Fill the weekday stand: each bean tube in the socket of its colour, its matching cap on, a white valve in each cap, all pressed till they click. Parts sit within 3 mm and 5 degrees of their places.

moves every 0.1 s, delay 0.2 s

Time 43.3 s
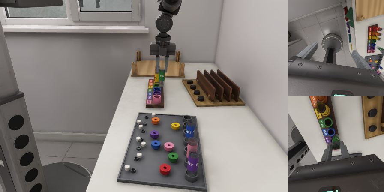C525 R521583503500600500600500494026e526490451 L427517573500600500586500448110e377406574

R496507515
R499506506
hold
hold
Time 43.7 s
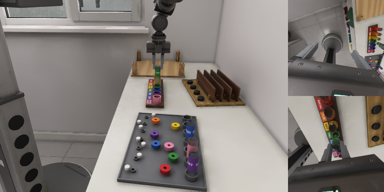C525 R518585514500600500600500494026e525493460 L427517573500600500586500448110e377406574

hold
R499500500
hold
hold
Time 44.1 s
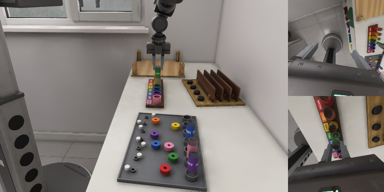C525 R519586514500600500600500494026e525493459 L427517573500600500586500448110e377406574

R500503499
R500506499
R499510500e500500502
R499512500e499503503
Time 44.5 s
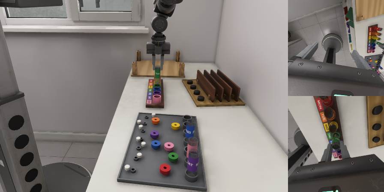C525 R518587514500600500600500494026e525494459 L427517573500600500586500448110e377406575

R500513500
R500514500
R500515500
R500515500
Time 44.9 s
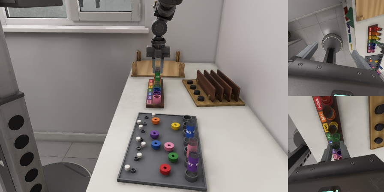C525 R518591514500600500600500494026e524495461 L427517573500600500586500448110e377406574

R500513500
R500512500
R500511500
R499512500
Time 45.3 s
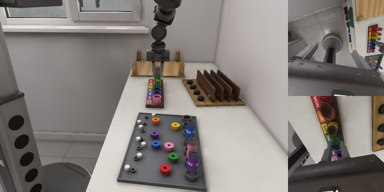C525 R518596514500600500600500494026e524497461 L427517573500600500586500448110e377406574

R500515500
R500518500
hold
hold
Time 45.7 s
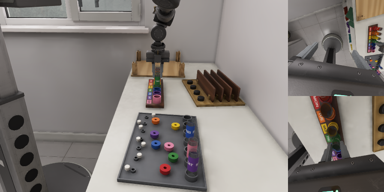C525 R518596514500600500600500494026e523498462 L426516573500600500585500448110e377406575

hold
R500513500
R500508499
R500504500
R499501500500500501515
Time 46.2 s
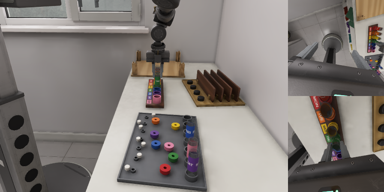C525 R518596514501600500600499494026e524498461 L426517573500600500585500448110e377406574

R499500500
R499500500500500500500
hold
R500498500
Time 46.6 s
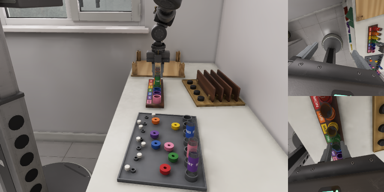C525 R518596514500600500600500494041e524498461 L427517573500600500586500448110e376406574

R500492500
R500485499
R501477494
R502475485500499500503
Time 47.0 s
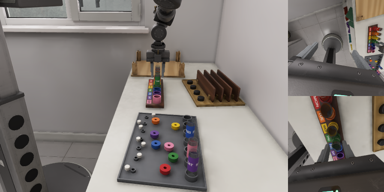C525 R518594514500600500600500494041e524496460 L427517573500600500586500448110e376406574

R506481470
R508492456
R510499448
R510501446
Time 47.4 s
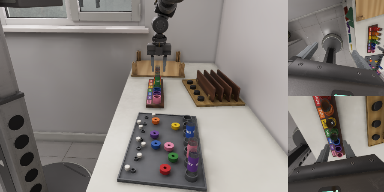C525 R520585505500600500600500495044e526490448 L427517573500600500586500448110e377406574

R510502446
R510502447
R510502446
R510501447
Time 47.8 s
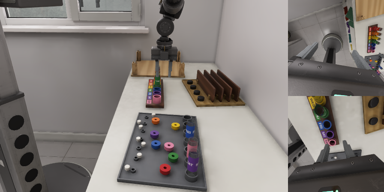C525 R525586483500600500600500495044e524483429 L427517573500600500585500448110e377406574

R510501446
R510502446
R510502446
R510501447
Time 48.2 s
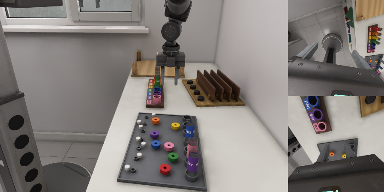C525 R529586461500600500600500495044e520474415 L427517573500600500586500448110e377406575

R510501447
R510502446
R510502447
R510501447
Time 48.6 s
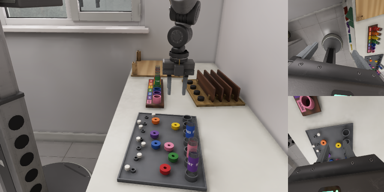C525 R534587438500600500600500495044e516466406 L427517573500600500586500448110e377406575

R510501448e493492489
R510503450
R507506461
R505508471
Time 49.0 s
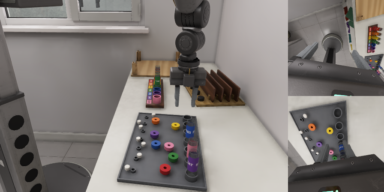C525 R538588416500600500600500495044e513462402 L427517573500600500586500448110e376406574

R503508485
R501506494
R499504499
hold
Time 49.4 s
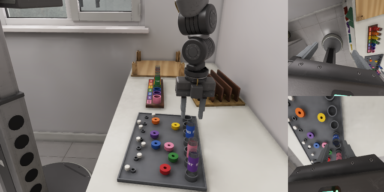C525 R540591406500600500600500495044e514464403 L427517573500600500586500448110e376406574

hold
R500499500
hold
hold
R500505501
